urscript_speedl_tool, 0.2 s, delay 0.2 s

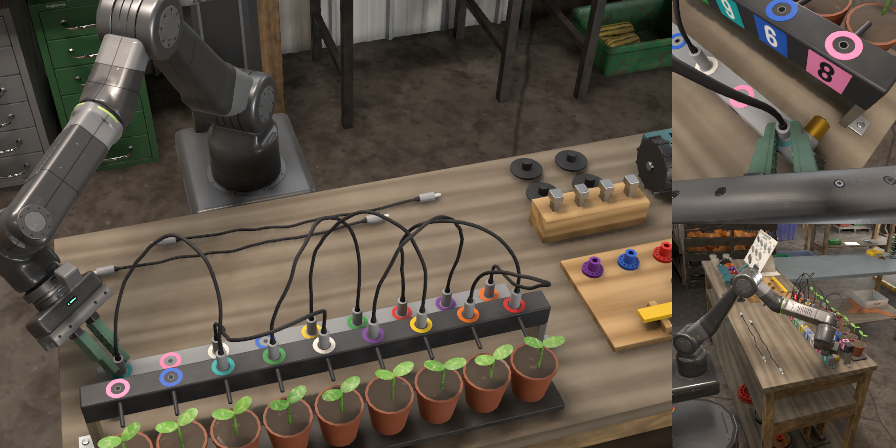R -326 994 792, 58 74 -34, -50 0 -87, 13. Base. Camera 1056, -1 68 73, 100 1 0

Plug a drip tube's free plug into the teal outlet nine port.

speedl(in_tool([0.002, -0.001, 0.000, 0.01, 0.00, 0.01]), a=5)
rq_move(186)
set_base([0.000, 0.000, 0.00])
